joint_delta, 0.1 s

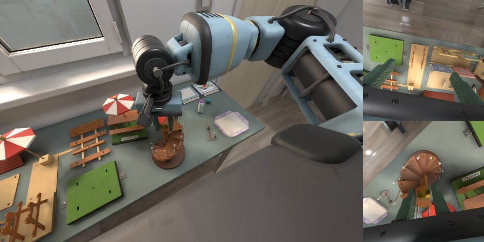R joints 129 29 -94 114 -80 87 -72, 422 -87 196, 0 0 -100, 41 91 0, 30. L joints 40 113 5 130 119 -88 38, 324 389 290, 0 0 -100, 0 100 0, 110. Torso joints 403. Base. Head -26 51. Camera 183 -33 522, 56 -27 -78, -43 -90 0

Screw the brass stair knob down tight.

R487501519499494516223500 L502501501499502499499500 T499 B500500500
